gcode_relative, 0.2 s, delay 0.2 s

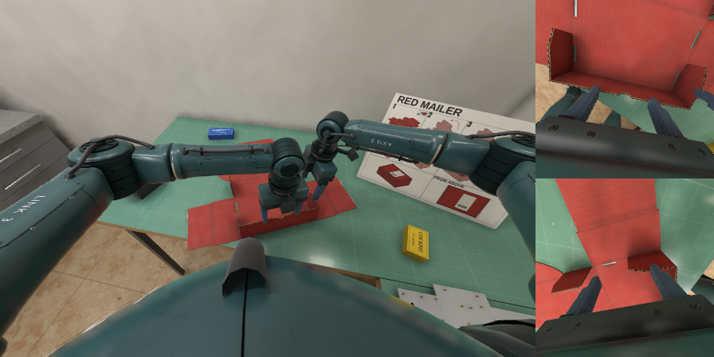R 481 -169 80, -3 11 -99, -99 -17 1, 81. L 381 -65 88, 0 0 -100, 18 -98 0, 80. Base. Head -5 49. Camera 107 -6 552, 66 -5 -75, -8 -100 0

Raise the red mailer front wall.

T1 G91 G1 X1.7 Y-0.2 Z9.6 A0.0 B0.0 C0.0 S82.3
T2 G91 G1 X0.0 Y-0.4 Z-4.0
